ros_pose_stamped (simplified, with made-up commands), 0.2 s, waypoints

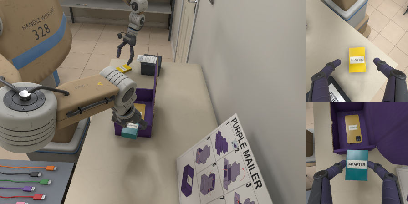R 395 -170 123, 7 42 -91, 99 -16 0, 49, tips 0 -33 146, 0 32 146. L 283 382 75, -30 -30 -91, -71 71 0, 83, tips 0 50 146, 0 -49 147. Base. Camera 460 -692 702, 1 75 -66, 100 4 6
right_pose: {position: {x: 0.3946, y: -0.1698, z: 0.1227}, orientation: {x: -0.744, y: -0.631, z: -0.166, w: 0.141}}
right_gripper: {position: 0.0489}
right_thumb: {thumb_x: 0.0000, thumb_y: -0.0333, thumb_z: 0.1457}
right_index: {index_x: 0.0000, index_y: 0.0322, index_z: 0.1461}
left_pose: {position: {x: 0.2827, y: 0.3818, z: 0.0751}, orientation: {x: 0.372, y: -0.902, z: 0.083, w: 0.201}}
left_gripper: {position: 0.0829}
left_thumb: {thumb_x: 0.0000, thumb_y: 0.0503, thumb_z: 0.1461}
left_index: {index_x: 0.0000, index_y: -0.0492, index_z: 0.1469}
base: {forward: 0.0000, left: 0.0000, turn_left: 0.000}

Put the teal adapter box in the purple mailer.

right_pose: {position: {x: 0.3922, y: -0.0658, z: 0.1224}, orientation: {x: -0.716, y: -0.663, z: -0.163, w: 0.150}}
right_gripper: {position: 0.0347}
right_thumb: {thumb_x: 0.0000, thumb_y: -0.0196, thumb_z: 0.1429}
right_index: {index_x: 0.0000, index_y: 0.0115, index_z: 0.1411}
left_pose: {position: {x: 0.2828, y: 0.3823, z: 0.0748}, orientation: {x: 0.372, y: -0.902, z: 0.083, w: 0.201}}
left_gripper: {position: 0.0835}
left_thumb: {thumb_x: 0.0000, thumb_y: 0.0500, thumb_z: 0.1461}
left_index: {index_x: 0.0000, index_y: -0.0495, index_z: 0.1469}
